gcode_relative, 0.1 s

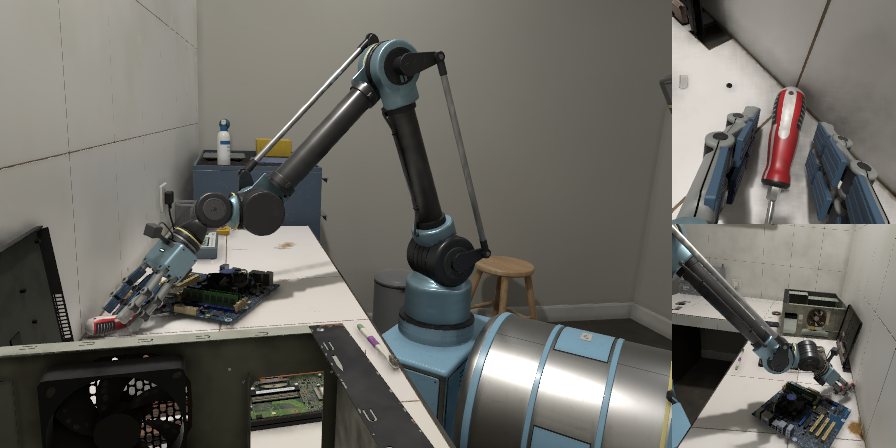R 599 694 793, 14 73 -67, 98 -19 0, 52. Camera -236 1256 1181, 54 -82 -21, -83 -55 4

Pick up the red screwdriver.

G91 G1 X0.0 Y0.0 Z-2.0
